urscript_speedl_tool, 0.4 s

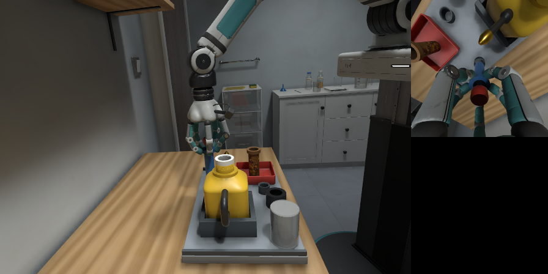R -14 255 691, 0 100 0, -98 0 22, 36, tips 0 -26 146, 25 -8 146, 15 21 146, -15 21 146, -25 -8 146. Camera 415, -3 30 95, 100 9 0

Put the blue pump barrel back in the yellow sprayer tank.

speedl(in_tool([0.054, -0.025, -0.209, -0.01, 0.00, -0.20]), a=5)
rq_move(221)
set_thumb([0.000, 0.008, -0.003])
set_index([-0.009, 0.003, -0.005])
set_middle([-0.007, -0.010, -0.009])
set_ring([0.007, -0.009, -0.006])
set_little([0.011, 0.003, -0.006])
